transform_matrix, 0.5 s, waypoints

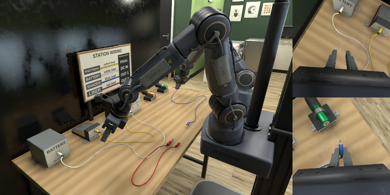R 542 -372 887, 41 -21 -89, -46 -89 0, 10. L 427 510 975, 43 20 -88, 42 -91 0, 24. Base. Camera -54 914 1398, 53 -75 -39, -82 -57 -1
right matrix: 0.788 -0.463 0.406 0.542 -0.412 -0.886 -0.212 -0.372 0.458 0.000 -0.889 0.887; gripper: 0.010
left matrix: 0.798 0.418 0.435 0.427 0.367 -0.909 0.199 0.510 0.478 0.001 -0.878 0.975; gripper: 0.024
base: 0.000 0.000 0.000

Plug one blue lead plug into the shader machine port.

right matrix: 0.887 -0.073 0.456 0.555 -0.063 -0.997 -0.037 -0.379 0.458 0.004 -0.889 0.885; gripper: 0.000
left matrix: 0.798 0.418 0.435 0.427 0.368 -0.909 0.199 0.510 0.478 0.001 -0.878 0.975
